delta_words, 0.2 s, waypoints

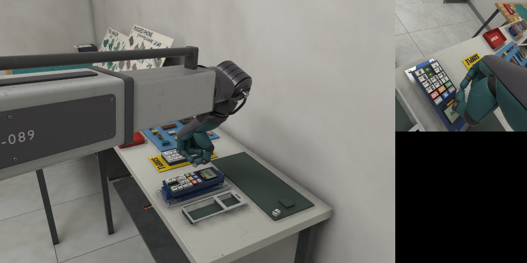R -2 422 694, 12 98 -17, -77 20 60, 0, tips 17 37 104, 19 56 103, 6 35 84, -9 31 76, -18 32 68. Base. Camera 479, 0 43 90, 100 -1 0

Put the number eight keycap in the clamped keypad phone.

R left 11 down 1 near 11 tipnear 3 ccw 16 tipright 2t500501499i501498500m500500501r500500499l501500501 B500500500
